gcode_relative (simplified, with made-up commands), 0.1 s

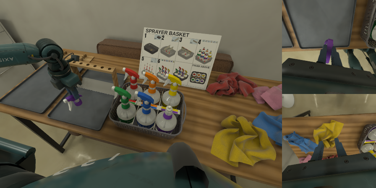R 331 -330 1055, 16 3 -99, -19 98 0, 34. L 396 392 952, 0 0 -100, -27 -96 0, 14. Base. Head 15 48. Camera 105 21 1378, 65 17 -74, 26 -97 0

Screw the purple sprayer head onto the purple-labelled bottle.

T2 G91 G1 X-4.7 Y-17.0 Z19.3 A0.0 B-0.4 C5.8 S0.3
